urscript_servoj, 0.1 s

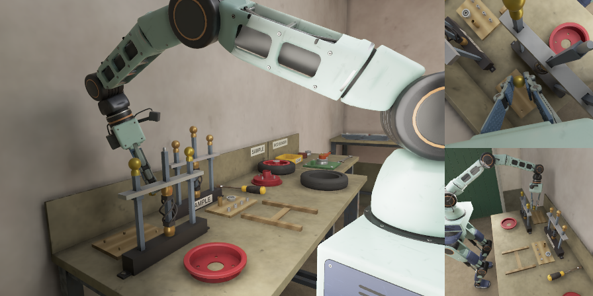R joints -29 57 -27 57 5 79 117, 625 95 162, -10 -33 -94, -96 29 1, 25. Torso joints 391. Base. Camera -63 459 369, 73 -67 -15, -68 -74 -3
servoj([-0.5075, 1.0004, -0.4686, 1.0001, 0.0897, 1.3742, 2.0406])
rq_move(208)
set_torso([0.391])
set_base([0.000, 0.000, 0.0000])

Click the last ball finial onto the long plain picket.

servoj([-0.5243, 0.9216, -0.4762, 0.9987, 0.0629, 1.4391, 1.9955])
rq_move(255)
set_base([0.000, 0.000, -0.0001])
